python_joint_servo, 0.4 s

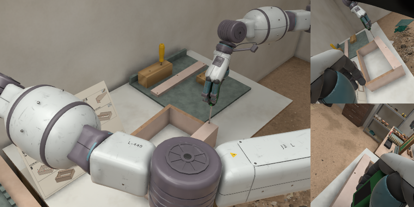R joints 75 55 -70 119 93 -61 -29, 534 -100 270, 1 2 -100, 8 100 2, 33, tips 8 31 151, 34 81 154, 10 88 155. L joints 110 53 -98 56 132 -92 -91, 747 475 406, 0 0 -100, 8 100 0, 51, tips 21 -22 153, 30 -93 155, 6 -93 155. Torso joints 546. Base. Camera 189 902 1078, 40 -66 -63, -85 -52 0
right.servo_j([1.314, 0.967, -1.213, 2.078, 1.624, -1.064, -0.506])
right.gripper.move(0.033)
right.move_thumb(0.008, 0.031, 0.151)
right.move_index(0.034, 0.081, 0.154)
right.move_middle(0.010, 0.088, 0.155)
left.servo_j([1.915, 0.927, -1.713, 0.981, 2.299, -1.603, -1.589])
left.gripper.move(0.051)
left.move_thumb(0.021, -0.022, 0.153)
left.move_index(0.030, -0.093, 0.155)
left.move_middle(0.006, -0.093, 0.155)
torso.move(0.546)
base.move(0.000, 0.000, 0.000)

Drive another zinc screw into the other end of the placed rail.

right.servo_j([1.302, 0.968, -1.218, 2.073, 1.621, -1.054, -0.511])
right.gripper.move(0.018)
right.move_thumb(0.024, 0.071, 0.138)
right.move_index(0.031, 0.065, 0.148)
right.move_middle(0.008, 0.065, 0.146)
left.servo_j([1.920, 0.925, -1.712, 0.978, 2.298, -1.605, -1.588])
left.move_middle(0.005, -0.093, 0.155)
torso.move(0.545)
